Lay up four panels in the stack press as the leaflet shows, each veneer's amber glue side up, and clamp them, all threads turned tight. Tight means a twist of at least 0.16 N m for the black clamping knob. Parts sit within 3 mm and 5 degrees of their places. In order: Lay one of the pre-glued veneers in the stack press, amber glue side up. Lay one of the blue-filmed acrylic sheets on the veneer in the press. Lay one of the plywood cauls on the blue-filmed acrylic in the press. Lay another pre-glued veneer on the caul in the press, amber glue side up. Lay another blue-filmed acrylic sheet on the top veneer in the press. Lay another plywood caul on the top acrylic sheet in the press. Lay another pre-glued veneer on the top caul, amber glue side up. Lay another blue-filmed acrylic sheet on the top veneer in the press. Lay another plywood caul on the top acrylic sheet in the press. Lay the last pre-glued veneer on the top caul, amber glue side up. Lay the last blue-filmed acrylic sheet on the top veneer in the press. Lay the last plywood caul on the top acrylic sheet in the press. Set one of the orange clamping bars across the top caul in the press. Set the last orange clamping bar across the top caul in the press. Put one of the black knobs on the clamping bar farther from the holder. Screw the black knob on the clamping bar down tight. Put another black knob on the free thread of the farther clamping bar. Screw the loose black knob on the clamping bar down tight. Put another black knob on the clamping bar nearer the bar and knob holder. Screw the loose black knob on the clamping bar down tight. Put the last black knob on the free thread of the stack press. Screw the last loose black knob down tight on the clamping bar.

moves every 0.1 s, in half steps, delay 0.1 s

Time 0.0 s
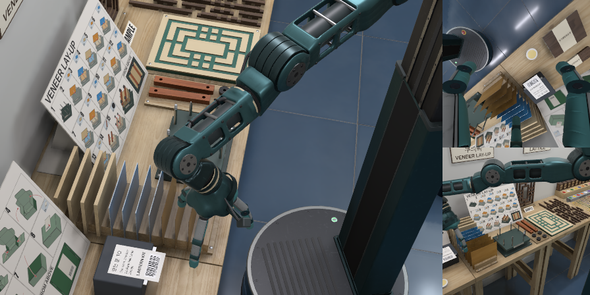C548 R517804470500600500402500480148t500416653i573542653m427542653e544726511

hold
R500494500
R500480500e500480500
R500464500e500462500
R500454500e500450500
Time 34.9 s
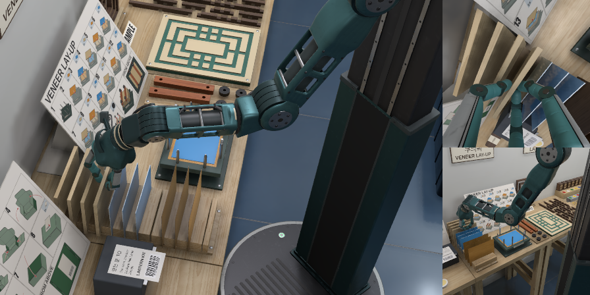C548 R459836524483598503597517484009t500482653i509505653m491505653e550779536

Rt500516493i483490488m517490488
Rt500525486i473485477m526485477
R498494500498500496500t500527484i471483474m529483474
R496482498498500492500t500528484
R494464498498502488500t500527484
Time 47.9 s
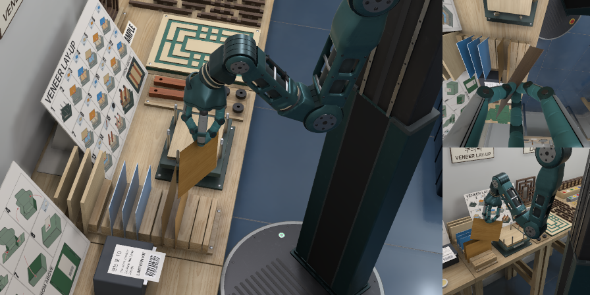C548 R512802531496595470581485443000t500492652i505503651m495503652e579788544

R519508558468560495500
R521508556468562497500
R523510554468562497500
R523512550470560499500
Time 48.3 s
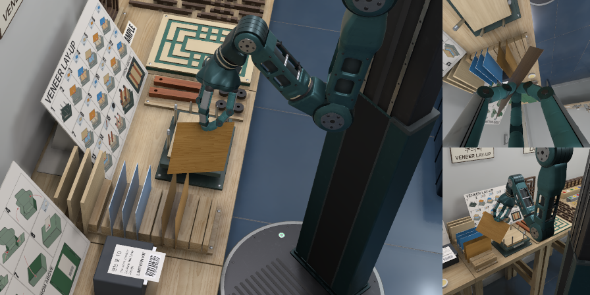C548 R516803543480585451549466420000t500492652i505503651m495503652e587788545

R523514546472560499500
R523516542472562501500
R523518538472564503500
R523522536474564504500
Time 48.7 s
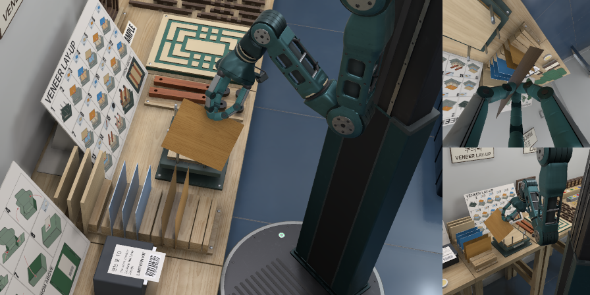C548 R520806553457573447511447416000t500492652i505503651m495503652e596787540

R521524534476564506500
R519526530476564508500
R517528528474562508500
R514530526474562510500
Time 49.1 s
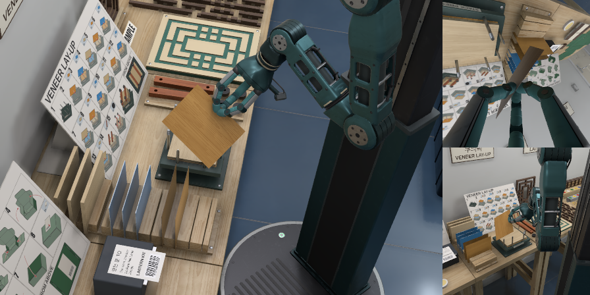C548 R523810561432562461477431431000t500492652i505503651m495503652e604785529

R512530524474562512500
R510532522472562513500
R508534522470560517500
R504534522470558519500
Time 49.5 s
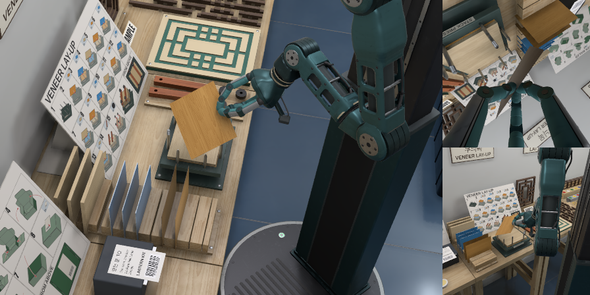C548 R525816567415550484459417462000t500492652i505503651m495503652e608781518

R502532520472552517500
R500526518474544516500
R500520514480532512500
R498512510488520508500
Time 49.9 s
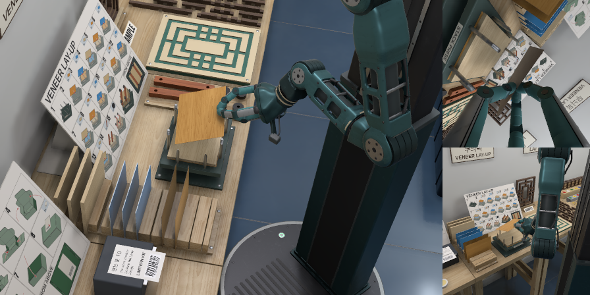C548 R525823572408538509462408497000t500492652i505503651m495503652e610778512

R500506504494510504500
R500502500
hold
hold
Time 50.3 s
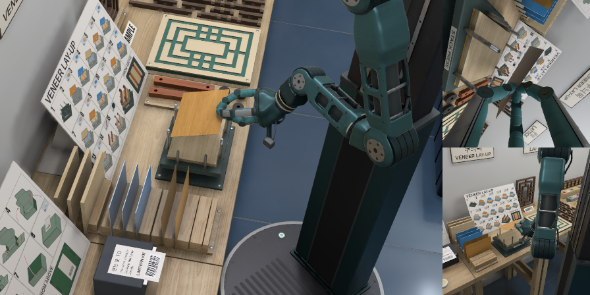C548 R525824573408535516466406506000t500492652i505503651m495503652e610778512

hold
R500506500
R498516500
R498532500502500500500
R500544498
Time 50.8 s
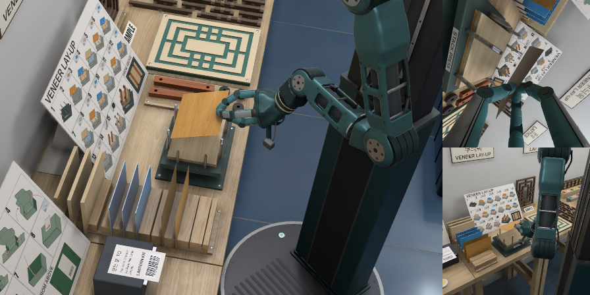C548 R525826573408535516466406506000t500492652i505503651m495503652e610778512

R500554498502500504500
R500558500502500506500
R502554502502500508500
R502546500502500510500
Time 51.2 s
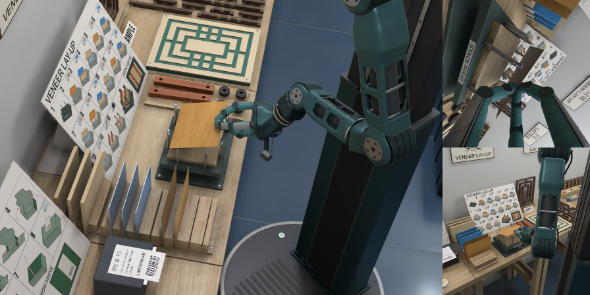C548 R525837573407532516468405505000t500492652i505503651m495503652e609779514

R502534500502500508500
R500524500502500508500
R500514500
R500508500500500502500t500519489i479488484m523487483
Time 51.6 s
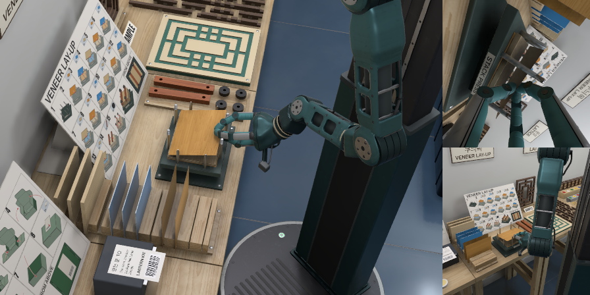C548 R525844573405526516475403503000t500492652i505503651m495503652e605780514

R500504500t500507497i492496496m508495495
R500504500500500502500t500499500i501500500m499500500
hold
Rt500499499i501501499m499501499
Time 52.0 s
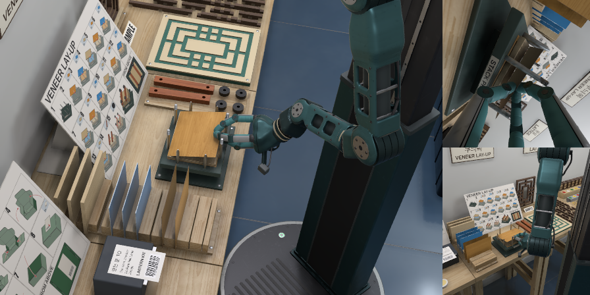C548 R525845573404524516476403503000t500490653i506504651m494504652e604781515

Rt500499499i501501499m499501499
Rt500497499i502501499m497502499
Rt500497499i502501500m498501500
hold
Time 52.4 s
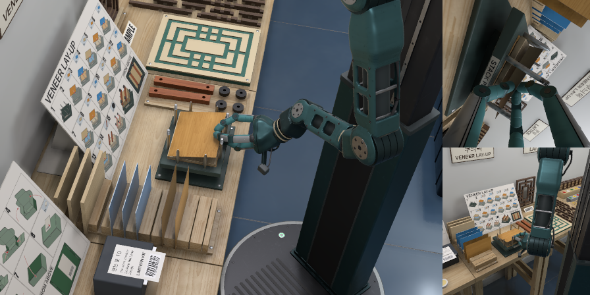C548 R525846573404524516476403503006t500487652i509505650m491505651e604781515

Rt500499500i502501501m497502500
R502500500t500500501i503502502m497502501
R506500500t500500501
R510502498
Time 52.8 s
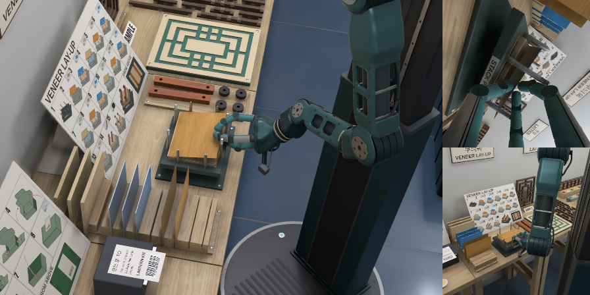C548 R525846573404524516476403503011t500486652i511506652m488507652e604781514

R518502496500500498500
R524500494500500496500
R530484495498500490500
R530464493496498482500
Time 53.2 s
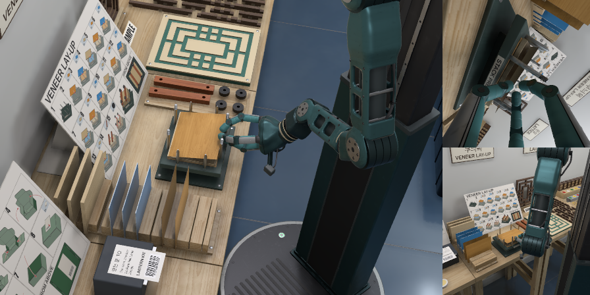C548 R530846572405526516474403503012t500486652i512507652m488507652e600780511

R522444492498492474500
R512434494505484470500t500498500i502501500m498501500
R498442496515468472500
R482456494522452476500t500498500i502501500
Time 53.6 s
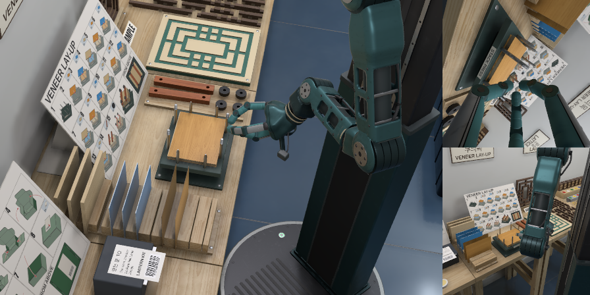C548 R534834571411544509456410499014t500485652i513507652m487508652e603777506

R466472491530438483500
R454484489536428487500
R448490485538424491500
R446488483538424493500
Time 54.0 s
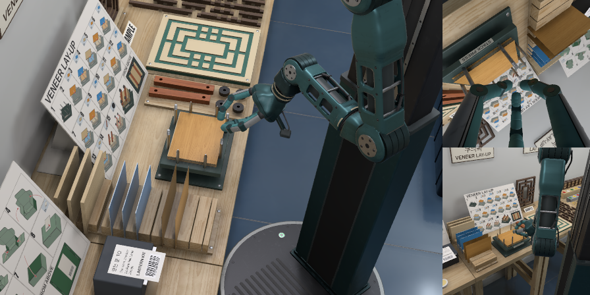C548 R527829568419556481456421457017t500483652i514508652m486508652e607781518

R444488477538424493500
R442486473538424493500
R439486469538424495500
R437488465538424495500
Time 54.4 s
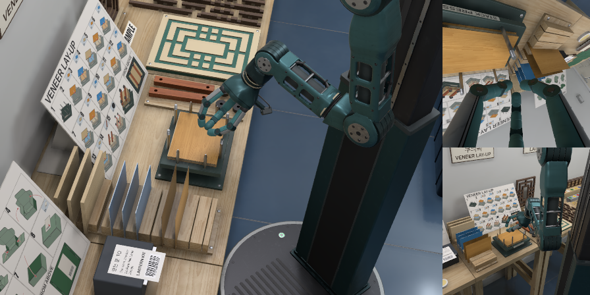C548 R516827562440568458488441420017t500483652i514508652m486508652e603786533

R435488457538424497500
R435486451538424497500
R437488445538424497500
R437488441540424497500
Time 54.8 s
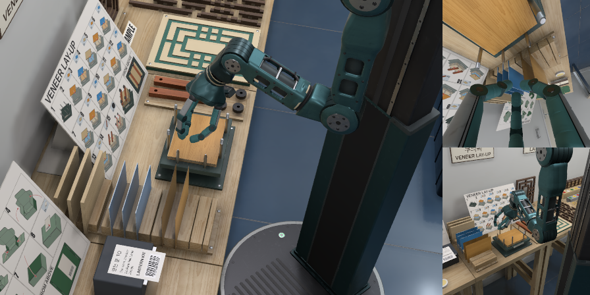C548 R503825552468583454535465413017t500483652i514508653m486508652e590788544

R437492435542426497500
R437494429542426499500
R441502423542426499500
R445508421542428499500
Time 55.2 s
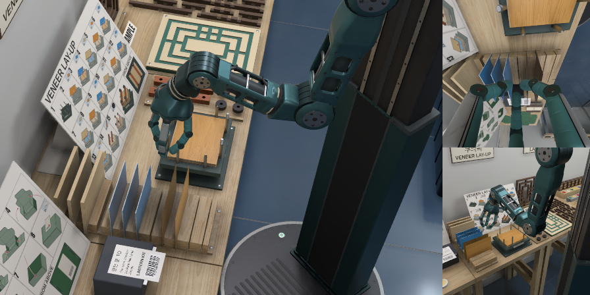C548 R491824538492595471577488438017t500483652i514508652m486508652e574787545

R451512425538436499500
R461516433532446499500
R475514452524460500500
R485510470514474502500
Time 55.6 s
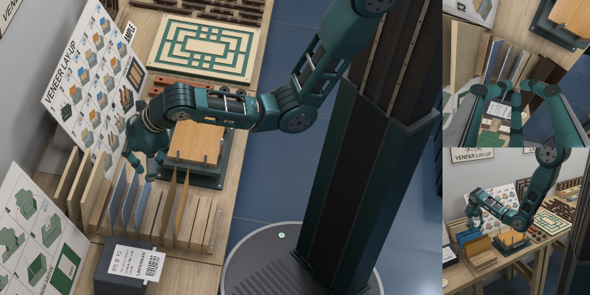C548 R482827523501600496597498476017t500483652i514508652m486508652e561784539

R494506488506488502500
R498502496
R500500500
hold
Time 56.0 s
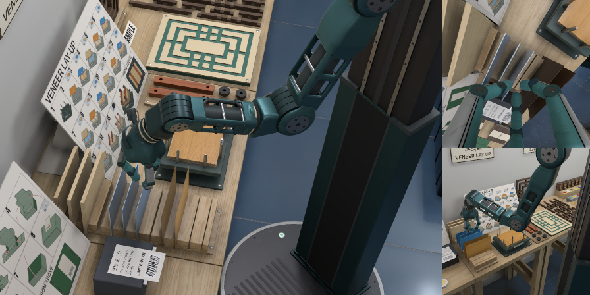C548 R480828521500600501599500484017t500483652i514508652m486508652e560783537

hold
R500508500
R500516500
R502526502
R502536502
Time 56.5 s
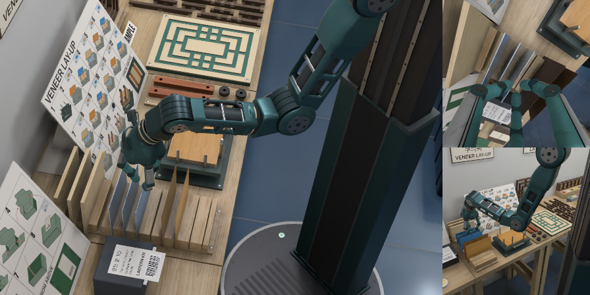C548 R480829521500600501599500484017t500483652i514508652m486508652e560783537

R500538500
R500534500t500503500i498499500m502499500
R500522500t500505500i496497500m504498500
R500512500500502500500t500505500m504498500
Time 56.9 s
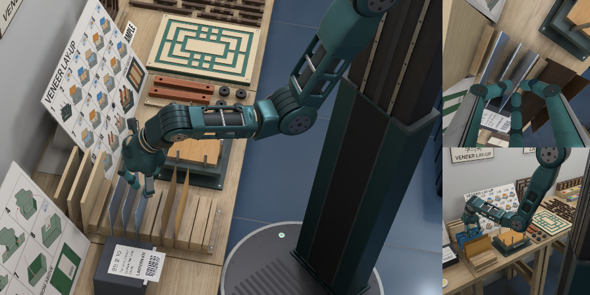C548 R480837521500600501599500484016t500484652i514508653m486508652e561784537

R500504500t500505500i495497500m505497500
R500502500t500505500i495497500m505497500
Rt500501500i495497500m505497500
Rt500499499i500500499m506497499
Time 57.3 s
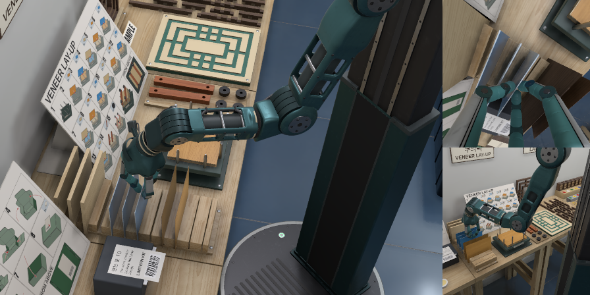C548 R480838521500600500599500483005t500489653i509505653m490506653e561784537

Rt500507496i492496495m508495495
Rt500518491i481489487m518490487
Rt500526485i472484478m527484477
Rt500526483i472483476m528483475
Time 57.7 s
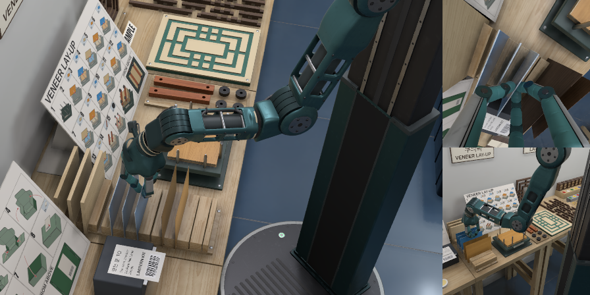C548 R480838521500600501599500483000t500490652i507504652m494504652e561784537

R500498500
R500490500i473484477m527484476
R500476500t500525484m527484476
R500452500
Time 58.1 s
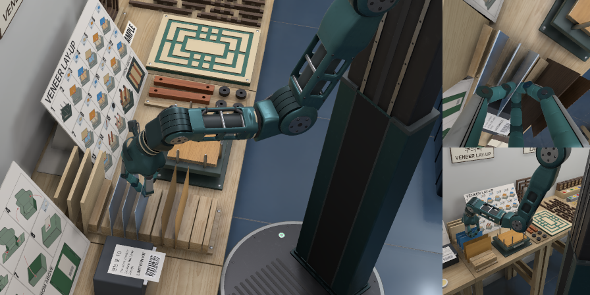C548 R481837521500600501599500483000t500491652i506503651m494503652e561784537

R500428500
R500402500i474483477m527483476
R502388502498502500500i474483477m527483476
R508390516496510504500i474483477m526483476
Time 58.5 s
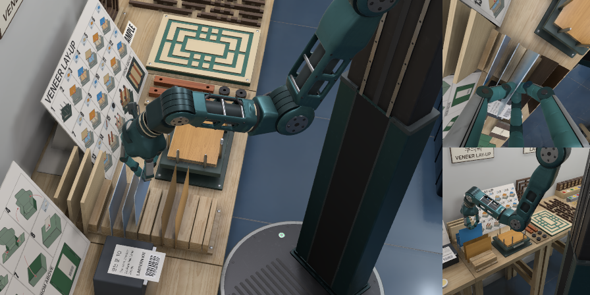C548 R480820521499600500599501483000t500491652i506503651m494503652e559783537

R517402532492520508500i474483477m526483476
R529426553484532512500i474483477m526483476
R539450569476544514500i474483478m526483477
R545474575470552513500i475483478m526483477
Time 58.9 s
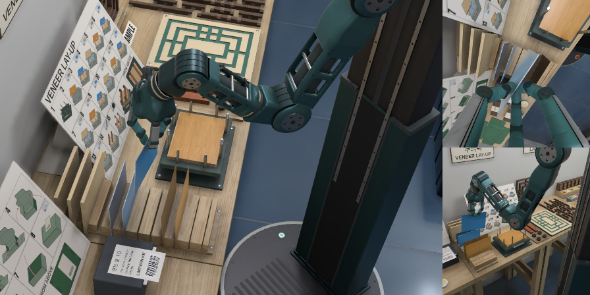C548 R484802529491599492594505465000t500491652i506503651m494503652e558783538

R543490573466556513500i475483478m526483477
R541506567462556513500t500525483i475483478m526482476
R541514559462556511500i475482478m526482476
R541518553462556509500i475482478m526482476
